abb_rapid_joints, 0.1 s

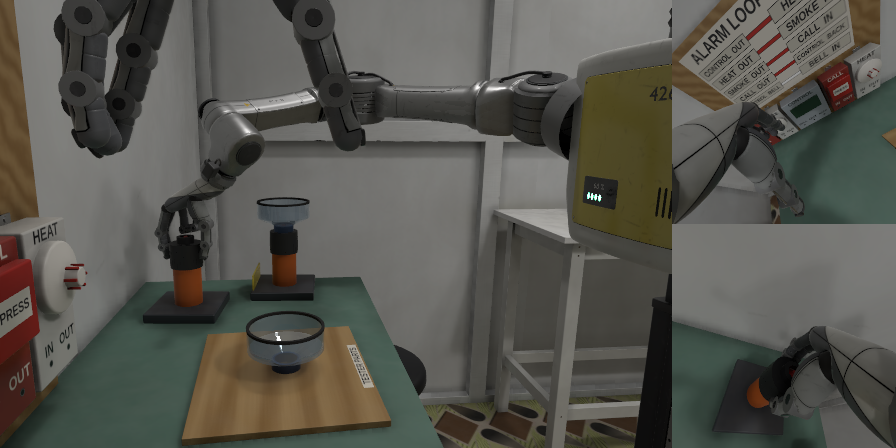R joints 76 69 -79 82 -118 63 -111, 722 -391 119, 0 1 -100, 87 -50 -1, 52, tips 13 18 134, 26 86 136, 7 87 135, -11 44 69. L joints 73 70 -44 121 70 -91 63, 636 260 348, 0 0 -100, -100 0 0, 104, tips 9 10 133, 25 -112 135, 7 -113 135, -11 -113 131. Torso joints 718. Base. Camera 639 525 347, -21 -96 -19, -98 22 1
T_ROB_R: MoveAbsJ [76.0,69.5,-78.8,82.3,-117.6,63.4,-110.9], vmax, fine, tool0;
T_ROB_R: g_MoveTo 52.1;
T_ROB_R: Set_thumb [13.3,18.4,133.9];
T_ROB_R: Set_index [26.1,86.4,135.6];
T_ROB_R: Set_middle [6.8,87.0,135.3];
T_ROB_R: Set_ring [-10.6,43.8,68.7];
T_ROB_L: MoveAbsJ [72.6,70.0,-44.1,120.9,70.4,-91.3,63.4], vmax, fine, tool0;
T_ROB_L: g_MoveTo 103.7;
T_ROB_L: Set_thumb [8.8,9.9,133.1];
T_ROB_L: Set_index [24.9,-112.5,134.8];
T_ROB_L: Set_middle [6.5,-112.5,135.3];
T_ROB_L: Set_ring [-11.4,-113.2,131.3];
Set_torso [718.3];
Set_base [0.0,0.0,0.0];

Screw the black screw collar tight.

T_ROB_R: MoveAbsJ [79.0,62.4,-79.6,76.9,-120.6,82.1,-86.8], vmax, fine, tool0;
T_ROB_R: g_MoveTo 37.1;
T_ROB_R: Set_thumb [14.6,39.0,130.2];
T_ROB_R: Set_index [24.9,74.6,134.5];
T_ROB_R: Set_middle [6.7,75.1,133.2];
T_ROB_R: Set_ring [-10.6,43.8,65.6];
Set_base [0.1,-0.1,0.0];
